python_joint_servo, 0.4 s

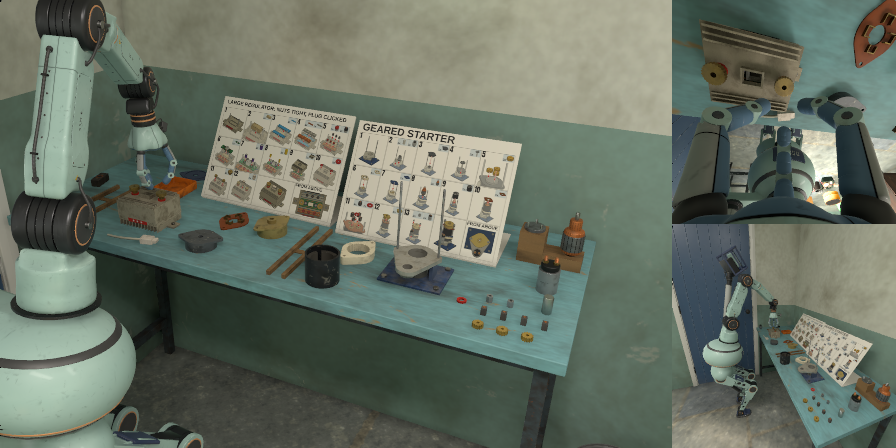R joints -20 7 112 -10 52 133, 382 117 134, 1 -7 -100, -30 -95 6, 36, tips 0 -26 147, 23 13 147, -23 13 146. Torso joints 181. Base. Camera -837 -961 783, 81 38 -44, 43 -90 1
arm.servo_j([-0.341, 0.118, 1.956, -0.167, 0.908, 2.313])
arm.gripper.move(0.036)
arm.move_thumb(0.000, -0.026, 0.147)
arm.move_index(0.023, 0.013, 0.147)
arm.move_middle(-0.023, 0.013, 0.146)
torso.move(0.181)
base.move(0.000, 0.000, 0.000)

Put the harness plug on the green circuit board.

arm.servo_j([-0.408, 0.104, 1.995, -0.295, 0.921, 1.851])
arm.gripper.move(0.037)
arm.move_middle(-0.023, 0.014, 0.146)
